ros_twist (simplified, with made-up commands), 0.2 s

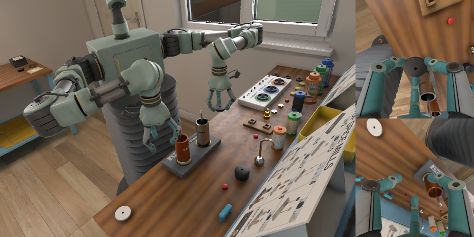R 453 -97 185, 0 1 -100, -43 90 1, 63, tips 0 -39 147, 34 19 146, -34 20 147. L 367 236 142, 0 0 -100, 90 43 0, 45, tips 0 31 146, 25 -15 146, -27 -15 146. Base. Camera 1023 -326 680, -73 39 -56, 54 84 -11

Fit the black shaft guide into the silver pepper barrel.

right_twist: {linear: {x: 0.049, y: -0.208, z: -0.106}, angular: {x: 0.00, y: 0.00, z: 0.00}}
right_gripper: {position: 0.063}
right_thumb: {thumb_x: 0.000, thumb_y: 0.000, thumb_z: 0.000}
right_index: {index_x: 0.000, index_y: 0.000, index_z: 0.000}
right_middle: {middle_x: 0.000, middle_y: 0.000, middle_z: 0.000}
left_twist: {linear: {x: 0.039, y: -0.164, z: 0.158}, angular: {x: 0.00, y: 0.00, z: 0.00}}
left_gripper: {position: 0.030}
left_thumb: {thumb_x: 0.000, thumb_y: 0.000, thumb_z: 0.000}
left_index: {index_x: 0.000, index_y: 0.000, index_z: 0.000}
left_middle: {middle_x: 0.000, middle_y: 0.000, middle_z: 0.000}
cmd_vel: {linear: {x: 0.000, y: 0.000}, angular: {z: 0.00}}
